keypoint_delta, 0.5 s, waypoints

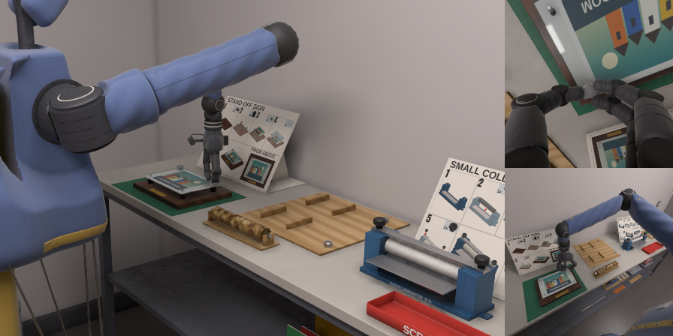R -124 706 2214, 0 100 0, -19 0 98, 11, tips 0 -19 158, 15 15 161, -15 15 160. Camera 766, 0 29 96, 100 -1 0

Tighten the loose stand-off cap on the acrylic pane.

R501500500501501496497500504t500499500i500501501m500501500
